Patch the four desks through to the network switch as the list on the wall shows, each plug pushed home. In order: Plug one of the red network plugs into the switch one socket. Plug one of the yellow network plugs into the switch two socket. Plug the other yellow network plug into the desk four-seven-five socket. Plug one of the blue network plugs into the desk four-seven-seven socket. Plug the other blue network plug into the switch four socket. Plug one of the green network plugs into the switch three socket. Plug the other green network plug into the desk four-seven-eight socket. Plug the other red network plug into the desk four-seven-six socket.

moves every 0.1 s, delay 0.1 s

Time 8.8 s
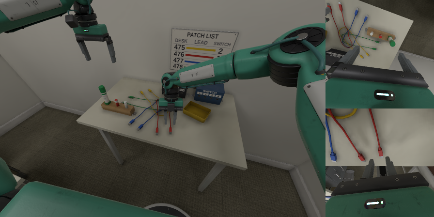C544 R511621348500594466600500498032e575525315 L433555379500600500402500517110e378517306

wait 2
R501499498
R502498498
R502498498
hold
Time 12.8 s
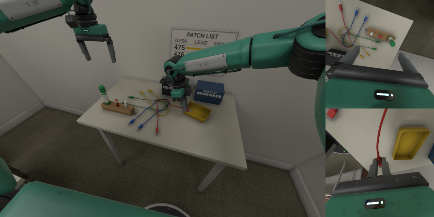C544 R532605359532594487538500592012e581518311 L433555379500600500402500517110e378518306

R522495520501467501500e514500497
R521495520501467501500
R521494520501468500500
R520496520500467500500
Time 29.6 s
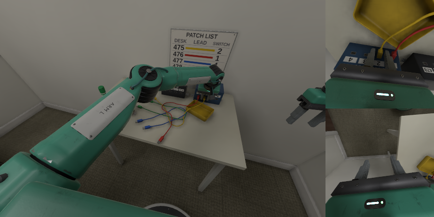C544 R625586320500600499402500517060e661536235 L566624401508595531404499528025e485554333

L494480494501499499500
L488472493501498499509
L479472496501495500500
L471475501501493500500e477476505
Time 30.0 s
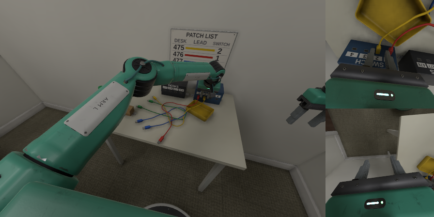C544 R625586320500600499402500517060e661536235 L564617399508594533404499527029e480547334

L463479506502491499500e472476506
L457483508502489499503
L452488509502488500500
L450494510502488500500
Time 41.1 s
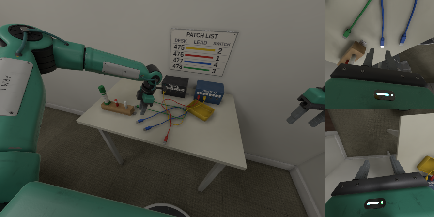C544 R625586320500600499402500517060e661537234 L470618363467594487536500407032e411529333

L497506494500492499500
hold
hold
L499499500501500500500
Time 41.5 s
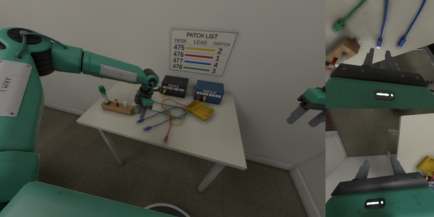C544 R625586320500600499402500517060e661537234 L469622360471594483548499412032e409530333

hold
L499499499500500500500
L499500499500500500497
L499504500
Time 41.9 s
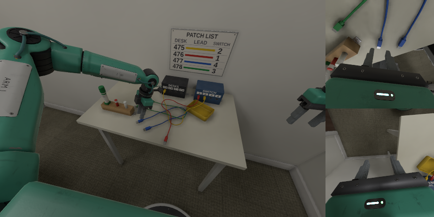C544 R625586320500600499402500517060e661537235 L469621360470594484548500412031e409530333

L499509500
L498515500
L498519500500501500497
L499519500
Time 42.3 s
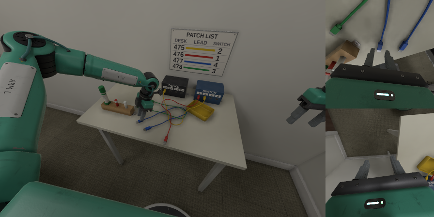C544 R625586320500600499402500517060e661537235 L469627361470594484548500412026e410532334

L499515500500500500500
L499509499
L499504499e499509502
hold
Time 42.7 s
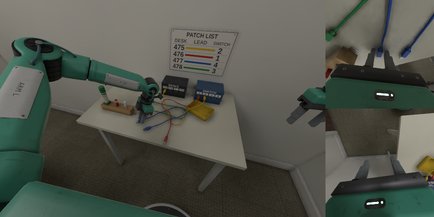C544 R625586320500600499402500517060e661537234 L469633361470594483548500412026e411536335

hold
hold
L499500499500500500474
hold
hold
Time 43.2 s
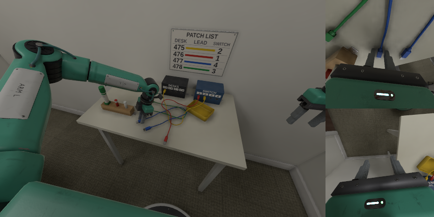C544 R625586320500600499402500517060e661537234 L469633361470594484548500412016e410538335

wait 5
L499500500
hold
hold
L500495500500501500500
L500489500500502500500
L501480503500507499500
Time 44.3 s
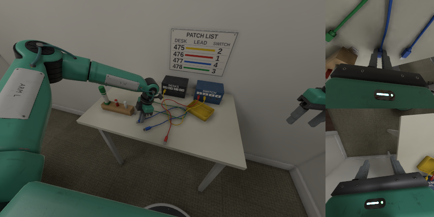C544 R625586320500600499402500517060e661537234 L469632361470594483547500412012e411537335

L503474507500512499500
L506473512500518500500
L508475517500523501500
L511476521500527500500
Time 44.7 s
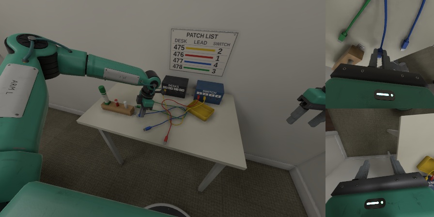C544 R625586320500600499402500517060e661537235 L471623364468594489531499405012e411533335

L513479522500530500500e514490501
L515482522501532500500
L519484522501532500500
L522487521500532500500
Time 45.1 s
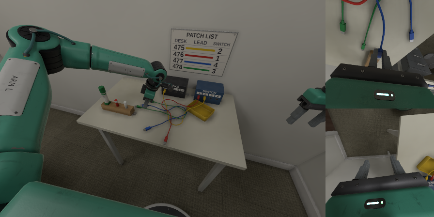C544 R625586320500600499402500517060e661537234 L476614374466594504486499401012e416529335

L524491520500532500500
L527493518501532500500
L528494518501532500500e515499502
L529494517500533499500
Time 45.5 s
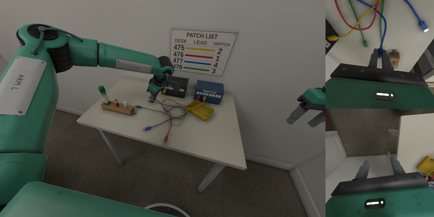C544 R625586320500600499402500517060e661537234 L487609384471594520441499419012e422528336

L529494517500532499500
L529497517500532500500
L528500517501532500500
L528504516501532499500
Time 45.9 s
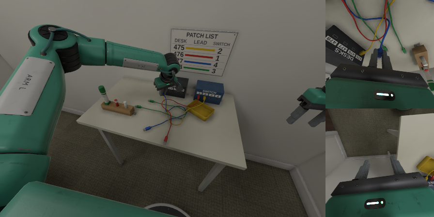C544 R625586320500600499402500517060e661537235 L500607392484594531410499457012e428529337

L526508516501532499500
L522513515500529500500
L519515514500526500500
L515517513501520499500
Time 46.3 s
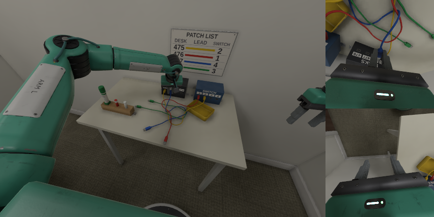C544 R625586320500600499402500517060e661537234 L512611400500594535400499503012e431536340

L511517512501514499500
L507516510501509500500
L504514508500504500500
L503511506
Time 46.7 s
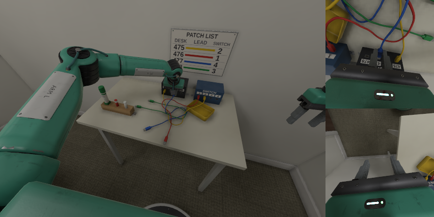C544 R625586320500600499402500517060e661537234 L518619405509594534404499527012e435544341

L501508505
L500506503501500500500
L499503502
hold
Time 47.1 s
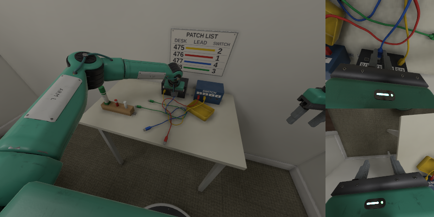C544 R625586320500600499402500517060e661537234 L519624408509594534404499528012e437547342

hold
hold
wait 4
L500497502500501499500
L500497506500502499500
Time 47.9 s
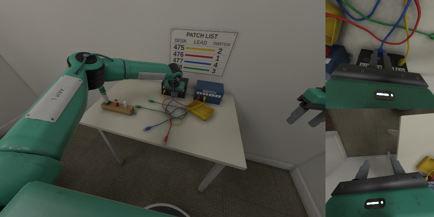C544 R625586320500600499402500517060e661537234 L519624408509593534404499528012e437547342

L500498508
L502499508
L503500509501500499500e510502500
L503500509502500499500e509503500
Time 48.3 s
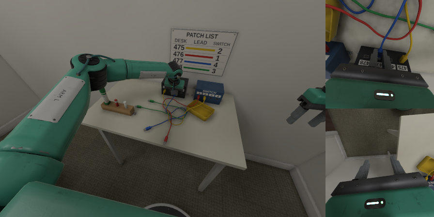C544 R625586320500600499402500517060e661537234 L520624412510594534404500529012e439549342

L503499511503500499500e508505500
L503500511503500499500
L503500513504500498500
L503500512
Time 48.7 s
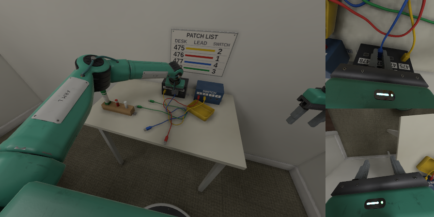C544 R625586320500600500402500517060e661537235 L521624416511593535404500529012e442550343

hold
hold
hold
L501500508
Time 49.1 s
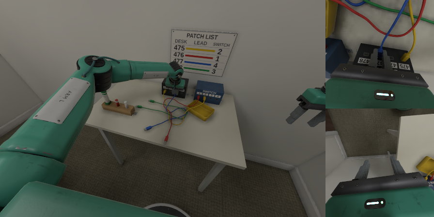C544 R626586321500600500402500517060e662537236 L521624416510593535404500529012e443550344

L500499505502501499500
L500499501501501499500
L499498498501500499500
hold
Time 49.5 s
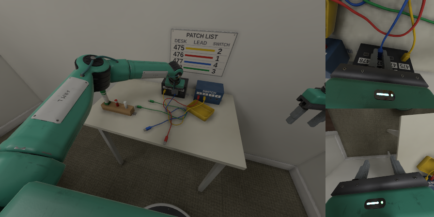C544 R626586320500600499402500517060e661536235 L521624415510593535404500529012e442550343

L499498498500501500500
hold
hold
R493500500501504500497 L500498498500500500514
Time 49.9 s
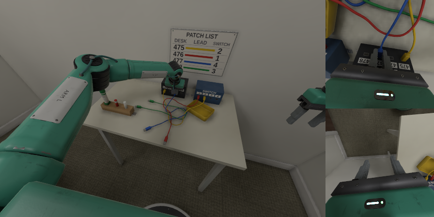C544 R625586320500600499402500517060e661537234 L520624414510593535404500529012e441549342

R485502502501510500491 L499498498500500500495
R474505504502519499500 L498495497501500499488
R465508507502527499493 L496490496500500499496
R460508507502531499500e490483526 L493481491
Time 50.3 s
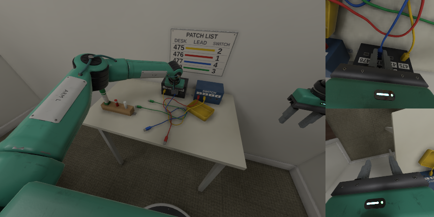C544 R617588322501600502408500538044e660535237 L520623414511593535404500529021e440549342

R457509507502532499493e487480530 L488474488499500501509
R457509507502533498500e485481533 L480471486
R458509508502533498497e482481536 L473470484497499501504
R457508508502533498500e478480539 L466469483496499501500
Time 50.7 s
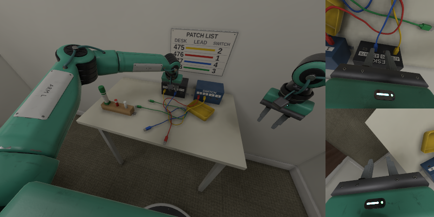C544 R599592325505600503437501578034e655527249 L514611409510594534404500529034e433542341

R458507508501533498500e475480540 L462469483496499501504
R459506508501533497500e471481541 L460471482495498501500
R458505508501533497500e468482541 L458472481495498501503
R458504507501532498500e465484539 L457476481495499501500
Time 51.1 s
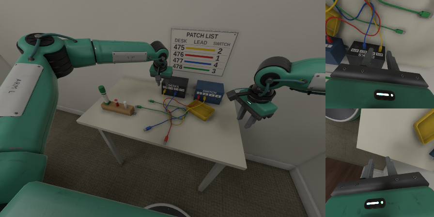C544 R581596329511599501482501598034e644518266 L498598401508596528404500527041e418533336

R458504508500533498500e462485538 L456478480495499502503
R459504507499533497500 L455482480496499502500
R459504507499533497500 L454485480496499501500
R459504507499532498500 L453487479495498501500e464497480
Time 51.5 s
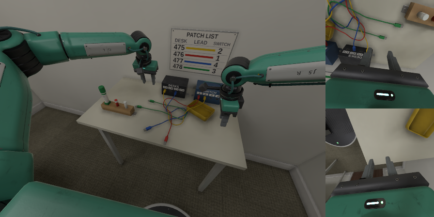C544 R562598333514599494532501595034e627510283 L479590392506597522403500525044e401529329

R458504508499533498500 L453487478495498501505e465497478
R458504508499533497500 L453487478496499502500
R458504507498533498500 L453488479496499502500
R458504507498533499500e461501521 L453487479496498501500
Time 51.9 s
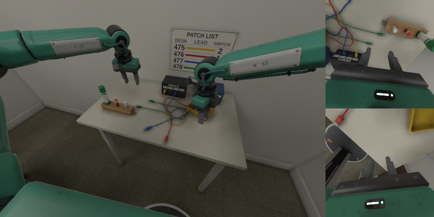C544 R544600336513598485574500568034e609508295 L459584382504599516403500523049e384528318

R458504507498533499500 L454487479495498501504
R458504507498532499500 L454487478495499501500
R458504507497532499500 L455487479496499502503e474505474
R458504508497533500500 L454487479496499502500e476506474
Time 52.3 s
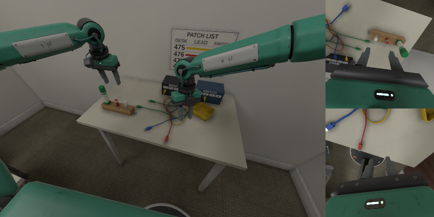C544 R525602340505597477597500523034e593509303 L438579373503599510402501521056e370531306

R457504508497533500500 L454487478496499501500e478508474
R458506508497532500500 L456488478496498501500
R460508508498532501500 L459488480496498501503
R463512507498532501500 L465489484496499501500
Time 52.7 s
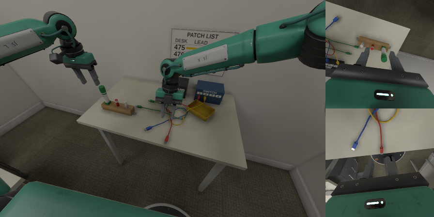C544 R505605344493596472596500473034e579512308 L418574364502600504402501519059e359535293

R466516506498532501500 L473491486497500502500
R470521505498531502500 L482494490498500501500
R475524505498529502500 L489496494
R480523504499524502500 L496497497
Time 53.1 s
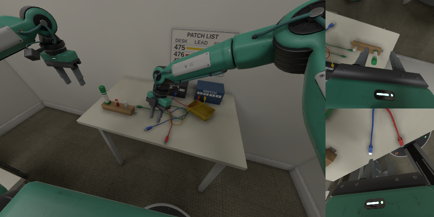C544 R491613347478595476573500432034e570515311 L407571359501600500402501518059e355539286

R485518502499519501500
R491512501499513501500e496511505
R495507500500507501500e502511505
Re501507503 L501499499
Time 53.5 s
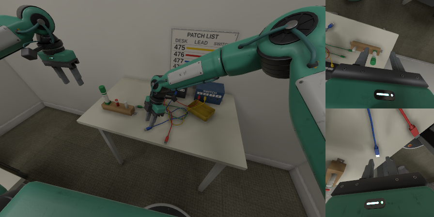C544 R485621348471594481553499415034e565519313 L407571358501600500402501518059e354540285

R500500499501501500500
hold
R500499499500500500500
R501499499
